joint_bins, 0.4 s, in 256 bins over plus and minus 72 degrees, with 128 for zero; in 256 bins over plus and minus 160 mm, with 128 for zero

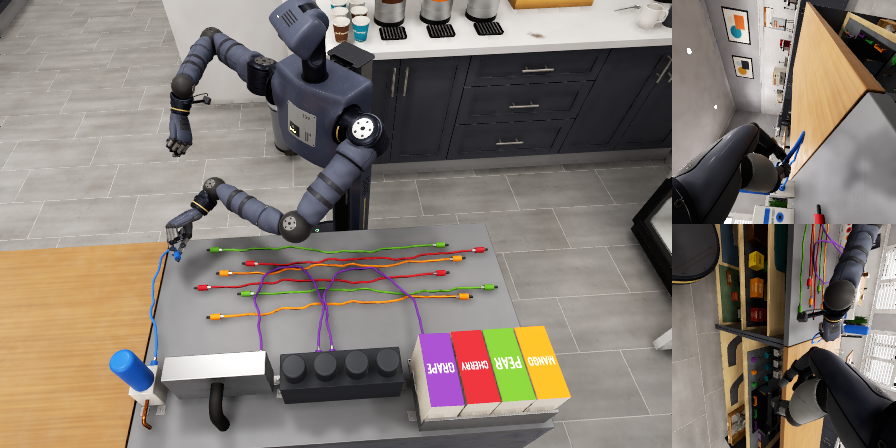R joints 104 101 -101 140 77 -59 -50, 398 -360 1040, 52 -42 -74, 26 91 -33, 6, tips 15 31 124, 16 62 125, 7 43 74, -10 40 66, -21 39 60. L joints 61 0 -87 83 -11 -88 44, 610 -67 948, 58 49 -65, -80 49 -34, 0, tips 13 -47 122, 15 -62 127, 7 -45 63, -10 -43 56, -22 -42 51. Torso joints 723. Base. Camera 830 821 2052, -44 -43 -79, -68 74 -2

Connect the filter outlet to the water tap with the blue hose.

128 126 128 127 128 128 129 17 128 128 128 128 128 128 128 128 128 128 128 128 128 128 128 128 130 128 129 128 128 128 0 128 128 128 128 128 128 128 128 128 128 128 128 128 128 128 128 128 128 128
